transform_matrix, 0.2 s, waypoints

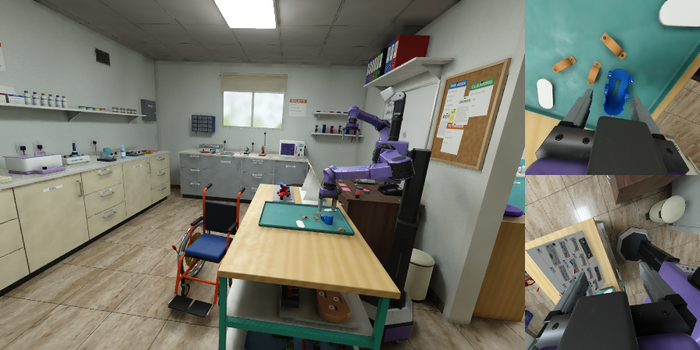R 359 -200 461, 0 0 -100, -94 -35 0, 94. L 289 453 80, 2 0 -100, -77 -64 -1, 69. Base. Camera -53 1655 523, 54 -81 -22, -83 -56 5
right matrix: 0.346 -0.938 0.001 0.359 -0.938 -0.346 0.002 -0.200 -0.001 -0.002 -1.000 0.461; gripper: 0.094
left matrix: 0.638 -0.770 0.015 0.289 -0.770 -0.638 -0.002 0.453 0.011 -0.010 -1.000 0.080; gripper: 0.069
base: 0.000 0.000 0.000

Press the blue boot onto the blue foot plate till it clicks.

right matrix: 0.345 -0.938 0.002 0.360 -0.938 -0.345 0.002 -0.200 -0.001 -0.002 -1.000 0.461
left matrix: 0.581 -0.814 0.005 0.277 -0.814 -0.581 0.000 0.452 0.003 -0.004 -1.000 0.074
